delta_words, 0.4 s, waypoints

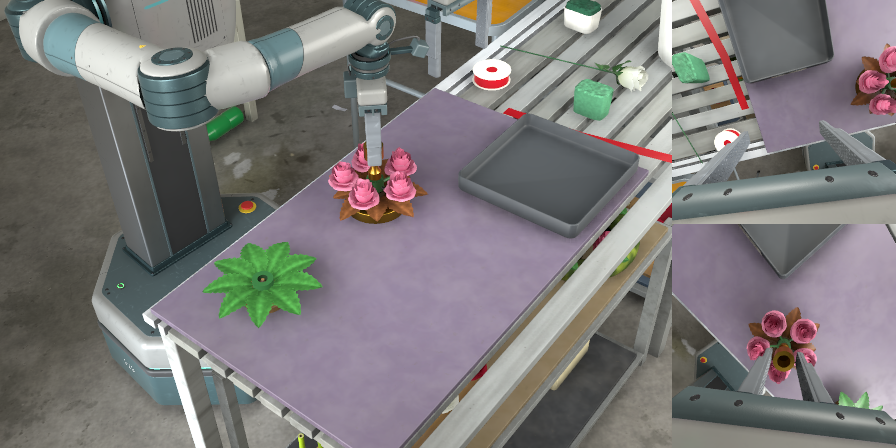R 1 947 1249, -1 100 0, 2 0 -100, 43. L 174 906 1481, 0 100 0, -73 0 -68, 128. Base. Camera 1086, -5 67 74, 100 7 0

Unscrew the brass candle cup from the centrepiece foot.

R down 1 cw 62 L right 1 down 1 tipaway 0 B500500500
